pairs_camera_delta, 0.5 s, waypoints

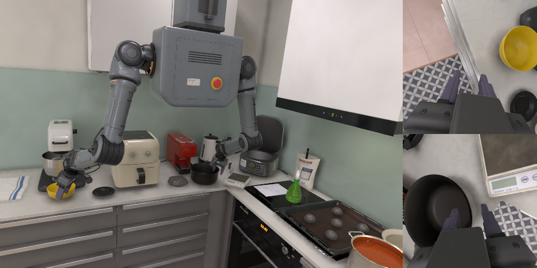R 111 244 1743, -8 75 66, 85 39 -34, 46. L -667 285 1254, -49 80 35, 11 -34 93, 40. Base. Camera 1623, 9 -96 -25

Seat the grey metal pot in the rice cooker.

R: position x=-1 y=+17 z=+16 grip=-40 | L: position x=+0 y=+0 z=+0
